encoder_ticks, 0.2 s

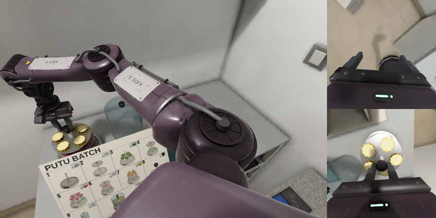R joints 93 26 -108 44 -80 14 159, 636 -299 217, 0 0 -100, 78 63 0, 32. L joints 22 2 15 77 -56 -93 41, 557 264 84, 10 0 -99, 0 -100 0, 110. Torso joints 856. Base. Head -66 45. Camera 91 -75 750, 28 -65 -70, -92 -40 0
3105,2349,820,2550,1140,2203,3862,32,2294,2066,2223,2919,1413,989,2509,110,856,0,0,2048,1294,2556

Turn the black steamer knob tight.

3105,2350,822,2549,1138,2202,3870,26,2294,2066,2223,2919,1413,989,2509,110,856,0,0,2048,1295,2556
